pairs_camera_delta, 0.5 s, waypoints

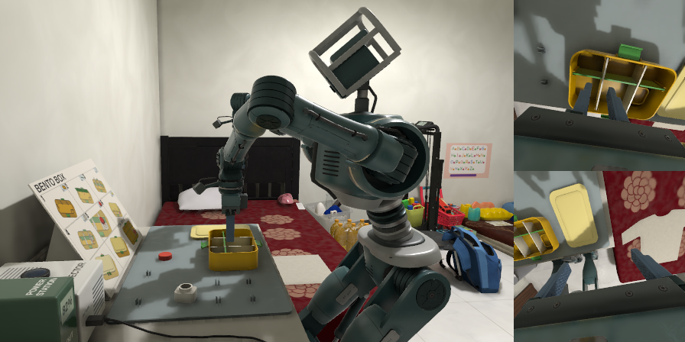R -55 -29 1317, -1 99 16, -12 -16 98, 110. L -73 174 1025, -2 99 16, -9 -16 98, 28. Base. Camera 422, 1 -99 -16

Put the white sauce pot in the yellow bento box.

R: position x=+0 y=+0 z=+0 | L: position x=-34 y=-8 z=-86 rotation rx=-0.2 ry=+31.7 rz=+5.2 grip=+23 | base forward=+0 left=+0 turn_left=+0.0
